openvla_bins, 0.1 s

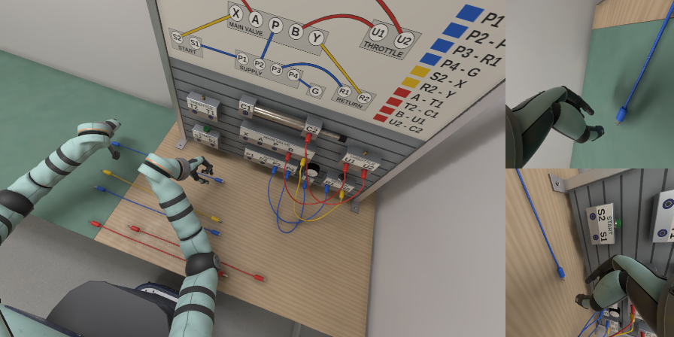R -146 29 783, 45 59 67, 32 -81 49, 13, tips 13 22 104, 13 57 105, 5 36 62. L -530 -128 870, -63 21 75, -32 81 -49, 13, tips 13 -21 104, 13 -58 105, 5 -37 62. Base. Camera 809, 11 -49 -86

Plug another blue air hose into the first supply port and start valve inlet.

130 124 129 130 129 128 40 128 128 128 128 128 128 128 128 128 129 125 123 128 128 128 43 128 128 128 128 128 128 128 128 128 128 128 128
